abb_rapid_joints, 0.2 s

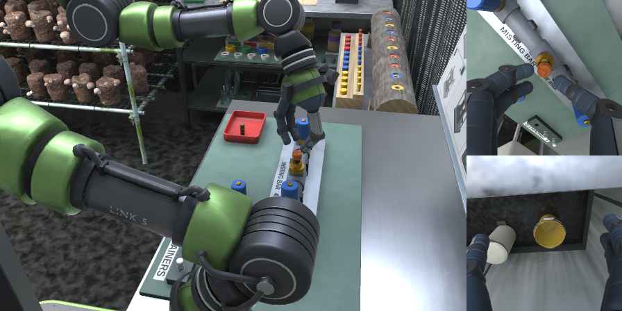R joints 5 44 32 -3 -116 -5, 624 -271 88, 0 0 -100, 100 0 0, 126, tips 0 -75 146, 12 74 147, -12 74 147. L joints -1 28 70 27 -71 133, 682 161 144, -3 2 -100, 69 -72 -4, 23, tips 0 20 144, 12 -20 146, -12 -20 146. Torso joints 829. Base. Camera 728 -549 617, -20 79 -58, 98 21 -4
T_ROB_R: MoveAbsJ [4.6,44.4,32.0,-3.3,-116.3,-5.0], vmax, fine, tool0;
T_ROB_R: g_MoveTo 126.1;
T_ROB_R: Set_thumb [0.0,-74.9,145.6];
T_ROB_R: Set_index [11.5,73.6,146.7];
T_ROB_R: Set_middle [-11.5,73.6,146.7];
T_ROB_L: MoveAbsJ [-1.4,28.3,70.0,27.3,-71.4,132.9], vmax, fine, tool0;
T_ROB_L: g_MoveTo 22.5;
T_ROB_L: Set_thumb [0.0,19.7,144.5];
T_ROB_L: Set_index [11.5,-20.0,145.8];
T_ROB_L: Set_middle [-11.5,-19.9,145.9];
Set_torso [829.4];
Set_base [0.0,0.0,0.0];

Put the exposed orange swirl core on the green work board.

T_ROB_R: MoveAbsJ [4.7,44.5,31.8,-3.3,-116.2,-5.0], vmax, fine, tool0;
T_ROB_L: MoveAbsJ [-1.4,28.3,70.1,27.3,-71.3,132.9], vmax, fine, tool0;
T_ROB_L: g_MoveTo 25.0;
T_ROB_L: Set_thumb [0.0,21.6,145.5];
T_ROB_L: Set_index [11.5,-20.7,146.9];
T_ROB_L: Set_middle [-11.5,-20.6,147.0];
